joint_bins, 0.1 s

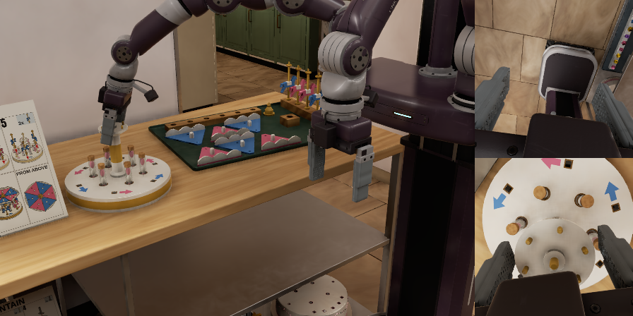R joints 33 61 14 50 -3 40 9, 561 -522 961, 20 -17 -97, -64 -77 0, 94. L joints -3 19 26 98 0 37 3, 440 167 1043, 0 0 -100, 0 -100 0, 94. Torso joints 799. Base. Camera 1074 770 1466, -53 -75 -40, -81 58 -2

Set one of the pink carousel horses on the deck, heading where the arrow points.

128 123 127 131 128 131 128 255 128 128 128 128 128 128 128 255 128 128 128 128
